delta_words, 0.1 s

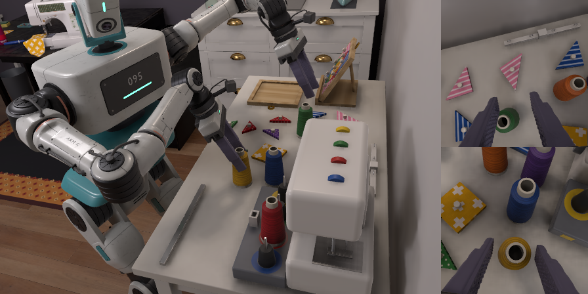R -12 619 844, 42 91 -2, -6 0 -100, 61. L 209 522 1019, 39 91 -17, -41 0 -91, 46. Base. Camera 703, -6 56 82, 99 11 0

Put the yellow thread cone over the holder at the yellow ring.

R up 1 close 23 L right 0 B500500500
